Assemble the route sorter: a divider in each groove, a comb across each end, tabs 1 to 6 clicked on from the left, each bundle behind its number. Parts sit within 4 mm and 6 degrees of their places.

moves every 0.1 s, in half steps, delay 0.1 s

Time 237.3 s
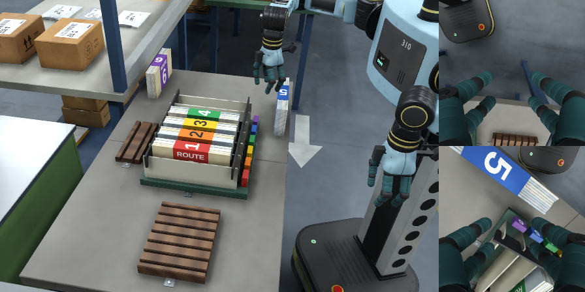C539 R541669542500600499554500416048t519468631i519532631m481531631r481468631e571619614 L589660410500600500495500400043t519530631i519470631m481471631r481530632e661612383

R544502536502420500500
R540504534500422500500
R536506532500422500500
R535508528500426498500
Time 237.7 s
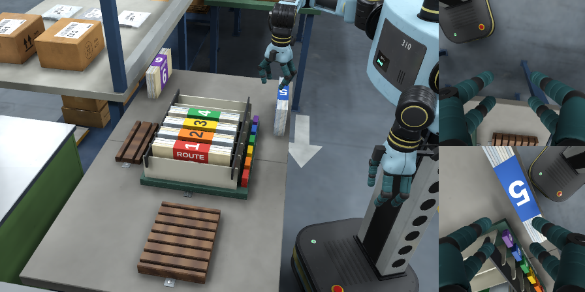C539 R548669549499600499586500450048t519468631i519532631m481531631r481468631e578619620 L590660410500600500495500400043t519530631i519470631m481471631r481530632e661612383

R533514528502434498500
R533528528502456498500
R533540528500476500500
R525534519500492500500
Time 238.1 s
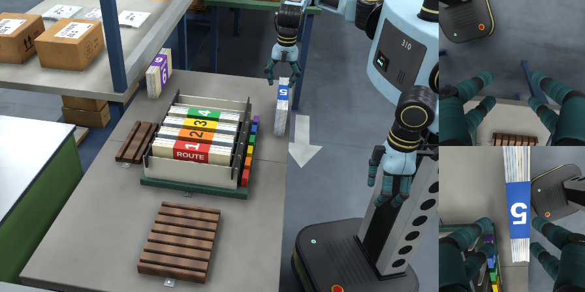C539 R553672553500600500598500483048t519468631i519532631m481531631r481468631e584619624 L590660410500600500495500400043t519530631i519470631m481471631r481530632e661612383

hold
hold
hold
hold
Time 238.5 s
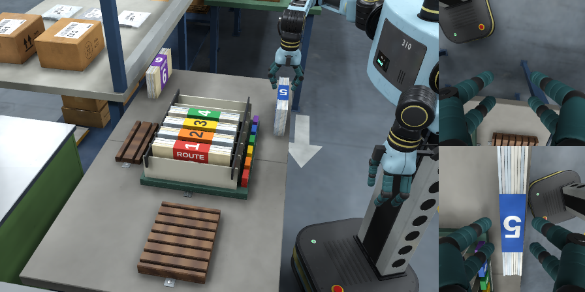C539 R555676555500600500599500485048t519468631i519532631m481531631r481468631e586619625 L590660410500600500495500400043t519530631i519470631m481471631r481530632e661612383

hold
R502514500
R502530500500502500500
R502546500
